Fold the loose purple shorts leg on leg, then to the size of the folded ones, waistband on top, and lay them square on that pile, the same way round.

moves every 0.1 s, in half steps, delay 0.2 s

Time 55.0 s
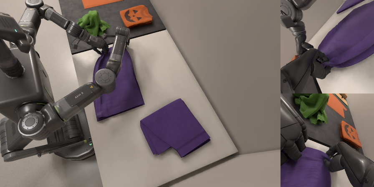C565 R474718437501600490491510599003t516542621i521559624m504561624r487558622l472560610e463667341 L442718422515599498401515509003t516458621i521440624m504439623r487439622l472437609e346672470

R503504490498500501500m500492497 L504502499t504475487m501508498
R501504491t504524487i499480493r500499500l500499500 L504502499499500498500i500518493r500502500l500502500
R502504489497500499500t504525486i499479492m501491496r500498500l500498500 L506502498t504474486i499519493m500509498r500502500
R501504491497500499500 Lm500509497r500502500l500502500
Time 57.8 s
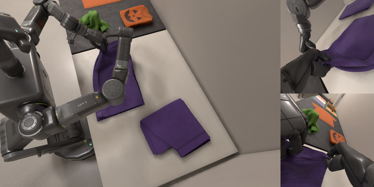C565 R478696428496599509491490599000t515545620i516560625m503557624r487553622l472556610e476659323 L445696415513599504401513508000t517455622i526441626m504441625r488446622l472445609e362667471

L500492494501500502500i496523490
R501498497 L497498497m501512495
hold
hold
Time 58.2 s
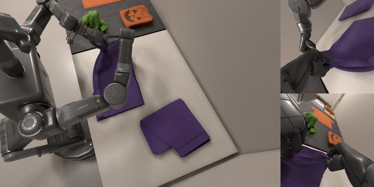C565 R479693426495599513491487599000t515546620i516560625m503557624r487553622l472556610e477659319 L446693412512599505401512508000t514454621i518439626m503441625r487447622l472446609e366666471

Li492521491
hold
Lt504471483
Li497523490
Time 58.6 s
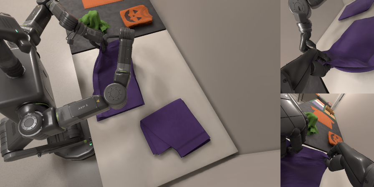C565 R479693426495599513491487599000t515546620i516560625m503557624r487553622l472556610e477659319 L446693412512599506401511508000t516454622i526441626m504441625r487447622l472446609e367666470

hold
Ll501501500
hold
hold
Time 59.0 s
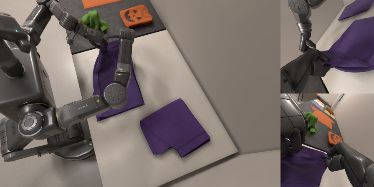C565 R479693426495599513491487599000t515546620i516560625m503557624r487553622l472556610e477659319 L446693412512599506401511508000t515454621i524441626m503440626r487447622l472446609e367666470

R504490494502502499500 L501492491
R508480486503502501500 L503482484501500502500
R512468476505502502500 L505470474501498504500r500501500e540478493
R514462469507502502500 L507462467
R518456461507504502500 L509458462502498506500
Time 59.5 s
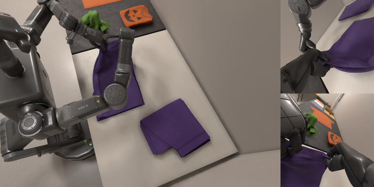C565 R479691425495599514492486599000t515546620i516560625m503557624r487553622l472556610e478658318 L446691411511599506401511508000t516454622i526441626m504440626r487447622l473447609e369665470

R518454457508504504500m501492497 L512456457502496506500
R521454454508504504500 L513456450503496507500
R523456449510504505500i503477491l500499500 L516456445503496507500
R526460443510504505500t504526485m501492496e512494440 L517460442503498507500
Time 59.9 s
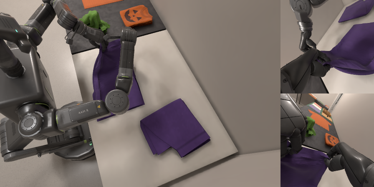C565 R481684418493598518494481598000t516546620i516560625m503557624r487553622l472556610e480657310 L448684405509599508401508506000t515454622i526441626m504440626r487447622l473447609e380660468

R527462441508506505500t503527485m501492496e509496439 L516464441502496506500
R524466440508506504500i501477490r500499500e508498441 L516468441504496505500
R523470442508506504500t502527485l500499500 L516470441502496506500
R522476445508504504500m501493497 L517476442502498506500
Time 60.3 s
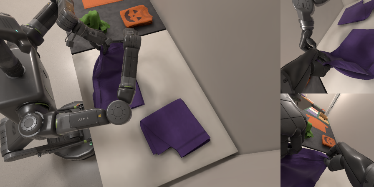C565 R486676408491596525497475597000t518546621i519560626m504555624r487553622l472555610e483656299 L452676395504599510400504504000t515454622i526441626m504440626r487446623l473447609e395652460

R521478447506504504500t501525485i490480491r500499500 L518478446502498506500
R519484452505504502500i489481492 L515484454502498506500
R515488460505502502500t502524486i492478491m500492497 L512488459501498504500e528468466
R510492475i498476490 L507492472501498502500e513470478
